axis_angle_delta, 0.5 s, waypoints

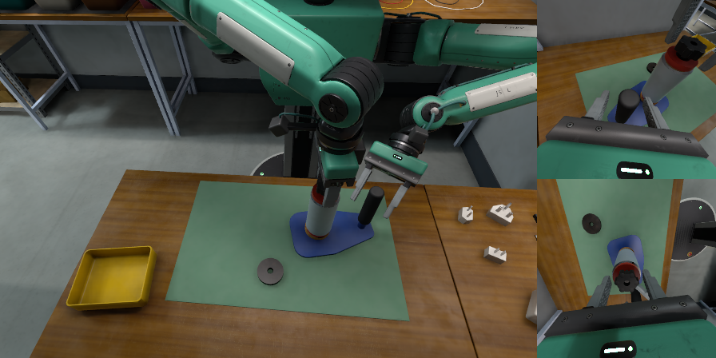R 583 15 188, -1 -1 -100, -99 -12 1, 58. L 567 119 114, 68 -45 -57, -55 -84 0, 63. Base. Camera 910 -55 621, -61 -7 -79, -8 100 -3

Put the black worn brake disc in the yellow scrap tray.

right position: 0.8 -1.3 3.9; rotation: -0.27 -0.03 0.96 7.2; gripper: 6.1
left position: -4.2 3.2 6.0; rotation: -0.25 0.12 0.96 0.6; gripper: 8.0
base: 0.0 0.0 0.0
